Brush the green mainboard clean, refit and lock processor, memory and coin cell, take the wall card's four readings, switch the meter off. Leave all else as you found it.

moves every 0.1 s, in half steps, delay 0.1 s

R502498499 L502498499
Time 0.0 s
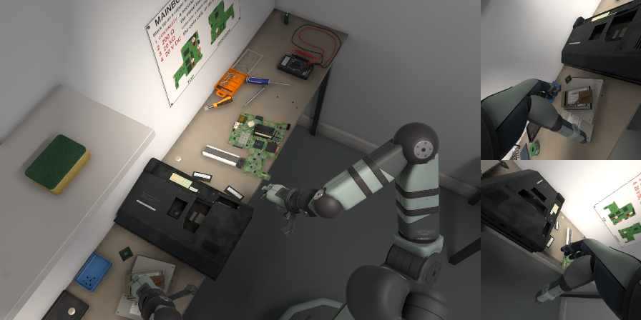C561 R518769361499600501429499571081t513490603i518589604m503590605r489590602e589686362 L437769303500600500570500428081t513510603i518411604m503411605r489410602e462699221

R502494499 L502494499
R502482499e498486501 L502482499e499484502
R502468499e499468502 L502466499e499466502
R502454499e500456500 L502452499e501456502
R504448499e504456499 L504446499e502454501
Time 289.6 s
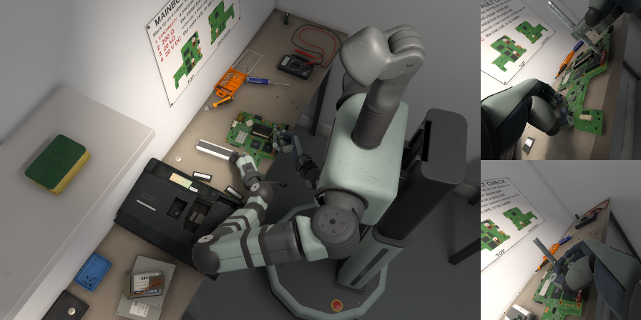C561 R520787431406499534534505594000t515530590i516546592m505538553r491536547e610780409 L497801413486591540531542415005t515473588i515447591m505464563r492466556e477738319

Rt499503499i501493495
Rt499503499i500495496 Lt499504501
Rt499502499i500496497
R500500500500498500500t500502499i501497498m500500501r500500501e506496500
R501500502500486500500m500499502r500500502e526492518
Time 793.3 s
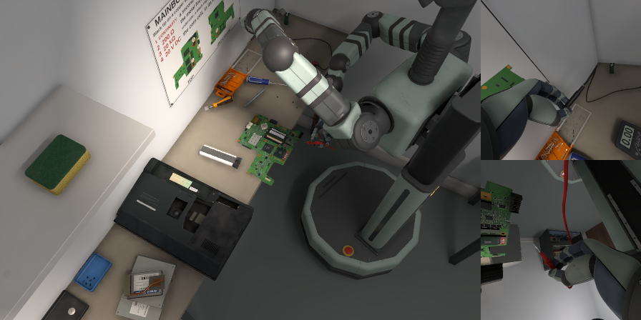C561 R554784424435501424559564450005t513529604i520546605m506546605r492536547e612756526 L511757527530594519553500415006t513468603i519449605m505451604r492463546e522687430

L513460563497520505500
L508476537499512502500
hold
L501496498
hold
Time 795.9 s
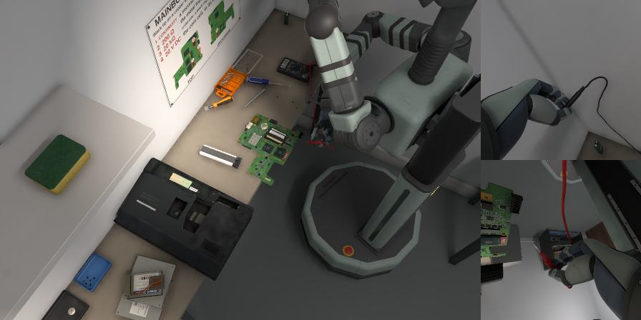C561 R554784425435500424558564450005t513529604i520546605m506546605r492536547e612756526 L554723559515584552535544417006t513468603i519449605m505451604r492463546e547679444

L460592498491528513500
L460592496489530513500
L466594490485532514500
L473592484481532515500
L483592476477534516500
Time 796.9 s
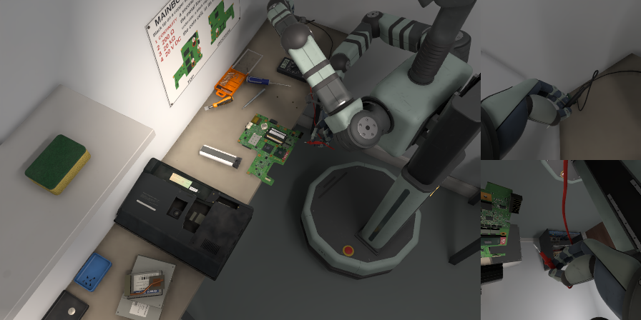C561 R554784425435500424558564450005t513529604i520546605m506546605r492536547e612756526 L540771552512598514475516405006t513468603i520450605m505451604r492463546e535703456

hold
L501496498
L503500497501502502500
L513516486497508505500
L526534474494516508500
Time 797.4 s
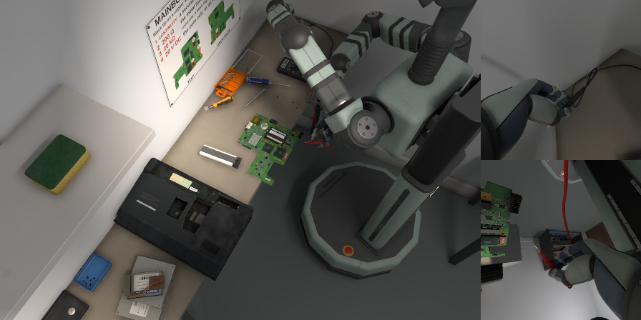C561 R554784424435500424558564450005t513529604i520546605m506546605r492536547e612756526 L540773551511599511472514405005t513468603i520450605m505451604r492463546e536704456

L535546468492520510500
L538550465490522511500
L536550465490522511500
L534550466492520508500
L529552469493514506500
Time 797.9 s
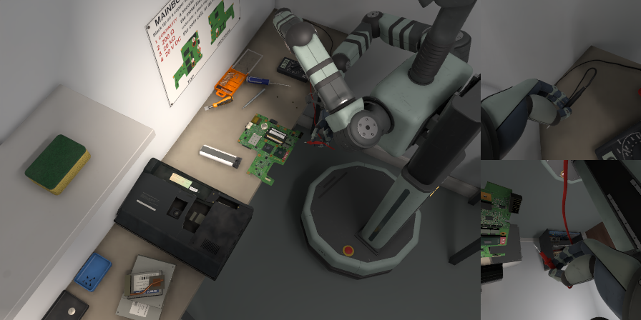C561 R554784425435500424558564450005t513529604i520546605m506546605r492536547e612756526 L548785543503600503455504411005t513468603i520450605m505451604r492463546e539703458

L524550475497508503500
L518546481
L513542486
L508534492t501492498
L503524495
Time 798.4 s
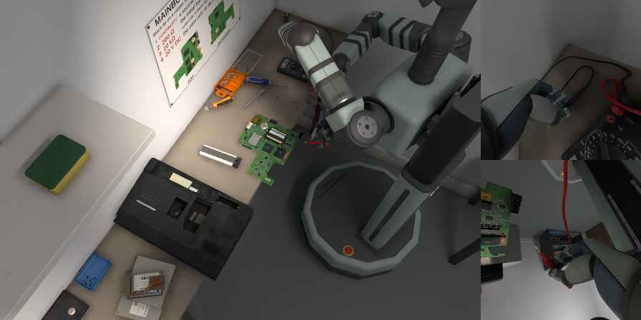C561 R554784425435500424558564450005t513529604i520546605m506546605r492536547e612756526 L553798537500600500449500414005t513468603i520450605m505451604r492463546e540707461

L501514498
hold
Lt501491497m500505498
hold
Lt501493497i500502499m500504498
L501502498t500498500i500501500m500501500
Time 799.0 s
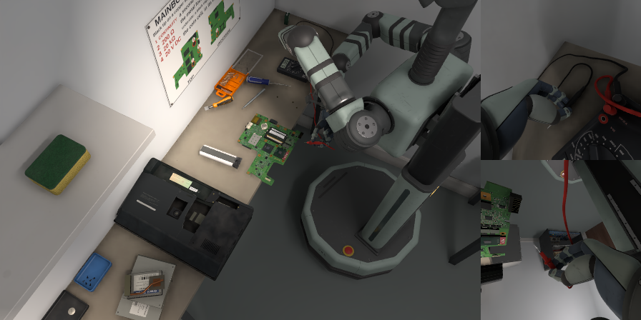C561 R554784424435500424558564450005t513529604i520546605m506546605r492536547e612756526 L553801537501600500449501414005t513468604i520450605m505451604r492463546e540709461

L501500498t500501500i500499500m500499500
hold
L501500498t500501500i500499500m500499500
Lt500501500i500498500m500499500
Lt500503500i500496500m500497500
Lt500504500i500495500m500496500
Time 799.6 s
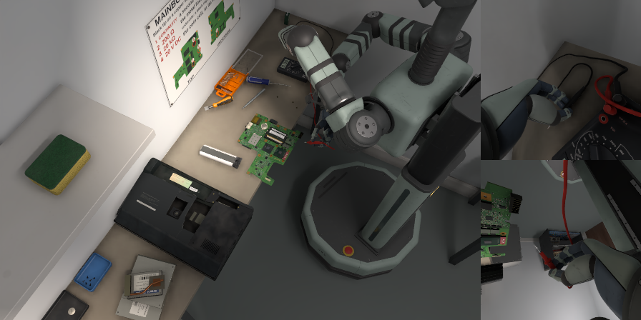C561 R554784425435500424558564450005t513529604i520546605m506546605r492536547e612756526 L553801537501600500449500414009t513470604i520448605m506449604r492463546e540709461

Lt500505500i500495500m500497500
hold
Lt500503500
hold
Li500499501
hold
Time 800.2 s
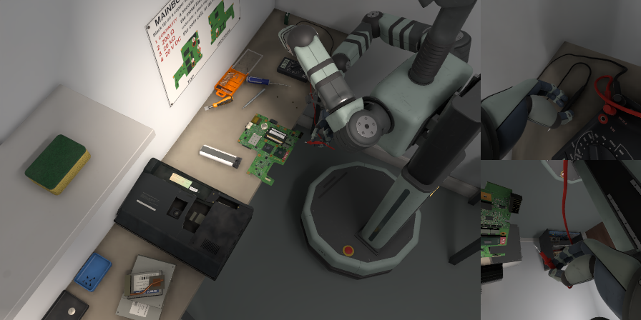C561 R554784425435500424558564450005t513529604i520546605m506546605r492536547e612756526 L553801537501600500449500414018t513475603i520444605m506446604r492463546e540709461

L499500496t499503501i500500501m500498501r500503509
Lt499502501
Li500501500
hold
hold
L501476498e496488493
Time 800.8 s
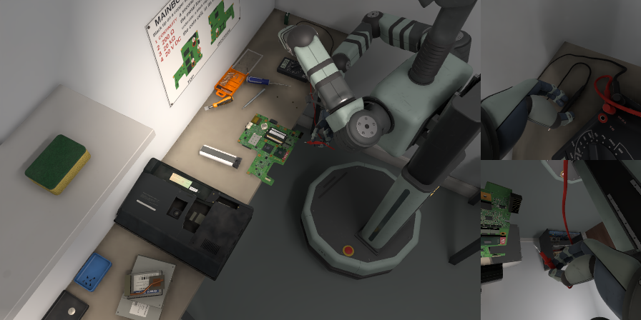C561 R554784425435500424558564450005t513529604i520546605m506546605r492536547e612756526 L553801536501600500449500414021t513477604i520444606m506444605r492466555e540709461

L501450498i501501500e496470486
L500432500501498502500
L500432494501494502500
L495444481500474500500
L486462464500450500500i499500500
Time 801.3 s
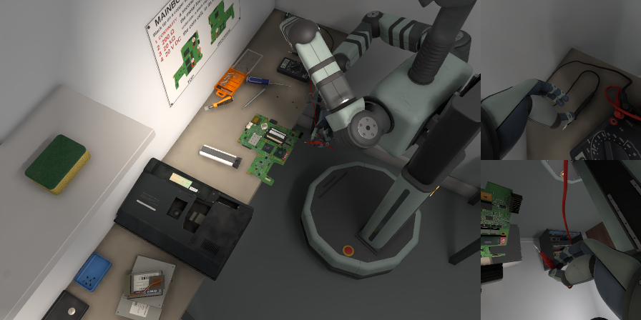C561 R554784425435500424558564450005t513529604i520546605m506546605r492536547e612756526 L553789536500600500451500413021t512477604i521445606m506444605r492466555e540700457

L484480455500434500500
L482492449500426500500
L480500447500424500500
L480500449500426500500
L484500457500436500500
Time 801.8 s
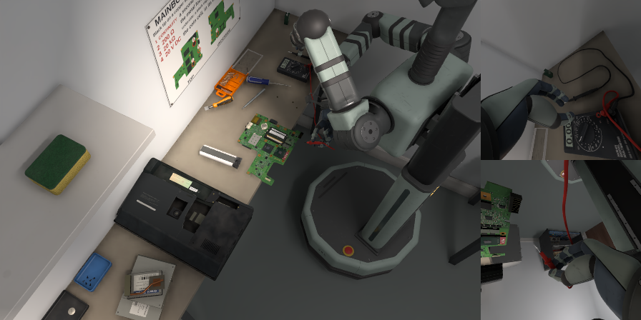C561 R554784424435500424558564450005t513529604i520546605m506546605r492536547e612756526 L548784525500600500507500400021t512477604i520445606m506444605r492466555e544686450

L489500466500450500500
L495500481500470500500
hold
hold
hold
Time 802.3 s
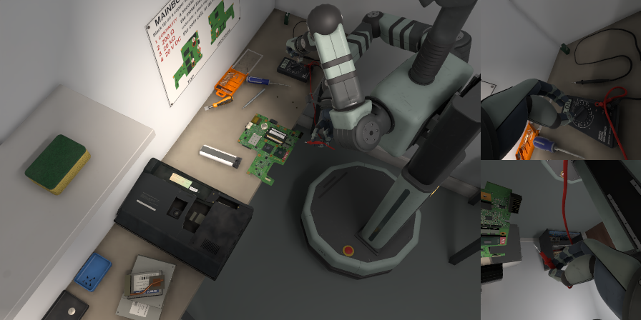C561 R554784425435500424558564450005t513529604i520546605m506546605r492536547e612756526 L545785518500600500543500410021t512477604i520445606m506444605r492466555e550682450

L503514497t500503500i500496500m500497500
L503528495500498500500t500507500i500493500m500493500
L503534497t500507500i500492500m500493500
L503534497500498500500
L503532497
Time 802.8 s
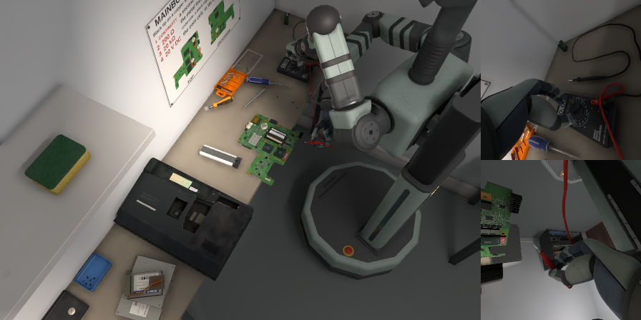C561 R554784425435500424558564450005t513529604i520546605m506546605r492536547e612756526 L546789517500600500544500410032t512482604i520439606m506438605r492466555e550685452

L501530498
L501518498
hold
L501504498
hold
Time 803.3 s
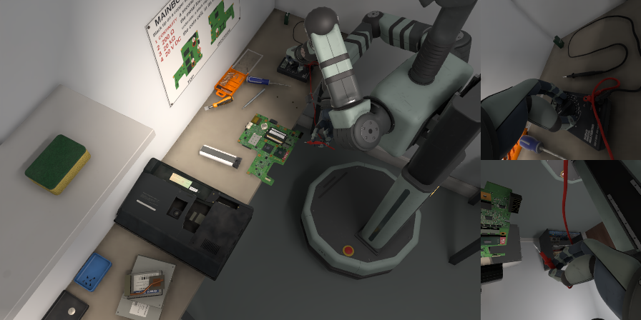C561 R554784424435500424558564450005t513529604i520546605m506546605r492536547e612756526 L546795517500600501544500410036t512485604i520436606m506437605r492466555e550689455

Lt501498500i500502500m500501500
Lt500494500i500506500m500505500
Lt500491500i500509500m500508500
Lt500488500i500511500m500511500
Lt501493499i500503499m500502499
Lr500500499
Lt501490498i500504499m499506498r500499498
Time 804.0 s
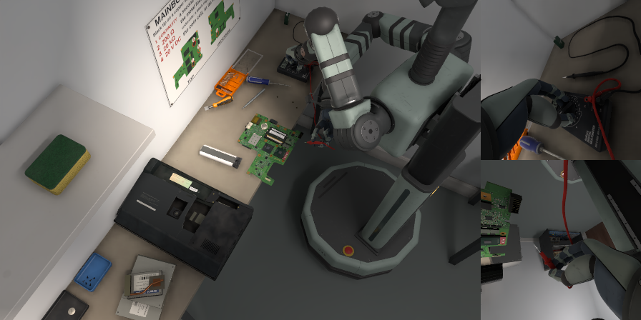C561 R554784425435500424558564450005t513529604i520546605m506546605r492536547e612756526 L546795518500600501544501410024t512479605i520445605m506442605r492466555e550689455

Lt501491498
hold
Lt501491498i499504499m500507498r500500499
Lt501490498i499504499r500500499
L503508495t501488497m500508498
L503510495t501487497i499505499r500500499
Lt502486496i499506498m500509497r500500499
hold
Lt502484495m500510496r500500499
Lt502483495i499507498
L503510495498502501500t502482494i499508497m500511496r500500499
L500510494498518501500t502481494
